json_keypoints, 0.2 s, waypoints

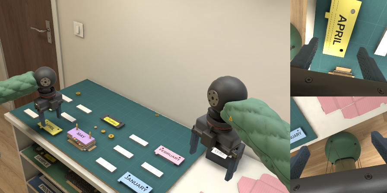R 651 -86 1090, 0 0 -100, 0 -100 0, 110. L 497 628 870, 0 -1 -100, 98 20 0, 70. Camera 144 -369 1606, 58 64 -51, 77 -64 6
{"right": {"points": [651.1, -85.4, 1210.2, 650.8, -20.6, 1090.1, 650.7, -150.6, 1090.3]}, "left": {"points": [496.3, 628.8, 990.3, 540.7, 636.8, 870.4, 452.6, 618.3, 870.3]}}

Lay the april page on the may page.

{"right": {"points": [650.9, -84.9, 1210.6, 650.7, -20.3, 1090.4, 650.6, -150.3, 1090.8]}, "left": {"points": [488.9, 645.4, 984.5, 533.0, 654.1, 864.4, 444.9, 635.6, 864.5]}}
